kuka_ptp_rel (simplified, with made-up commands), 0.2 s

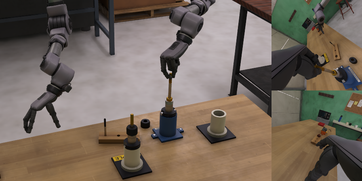R joints 10 -11 76 133 53 -97, 562 -152 125, 36 9 -93, 49 -86 10, 96, tips 15 -12 123, 26 105 124, 5 106 125, -16 106 122, -40 102 103. L joints -19 47 126 57 -57 -39, 394 335 285, 21 8 -97, -54 84 -5, 4, tips 15 -36 124, 21 -57 126, 5 -54 125, -12 -43 55, -28 -40 51. Torso joints 743. Camera 2002 294 1112, -87 -5 -49, -6 100 0

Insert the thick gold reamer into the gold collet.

L: PTP_REL {A1 0.34, A2 -2.05, A3 -1.27, A4 -0.49, A5 -0.57, A6 -1.93}
L: GRIP(0.0)
